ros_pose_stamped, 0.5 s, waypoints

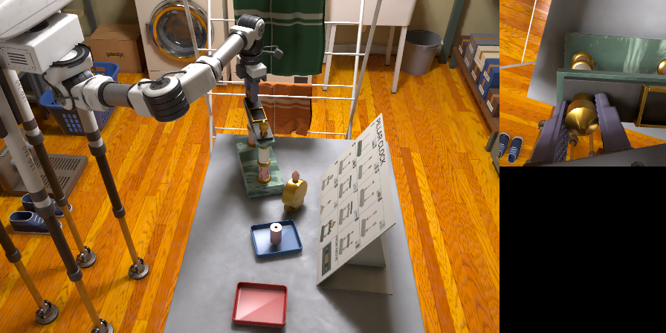R 688 248 233, 0 -1 -100, 70 -72 0, 27. Camera 1057 -924 1005, -23 72 -66, 96 29 -2
pose: {position: {x: 0.6875, y: 0.2484, z: 0.2333}, orientation: {x: 0.927, y: 0.375, z: -0.003, w: 0.002}}
gripper: {position: 0.0271}

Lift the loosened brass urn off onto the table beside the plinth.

pose: {position: {x: 0.6889, y: 0.2512, z: 0.2334}, orientation: {x: 0.596, y: 0.803, z: 0.001, w: -0.003}}
gripper: {position: 0.0001}
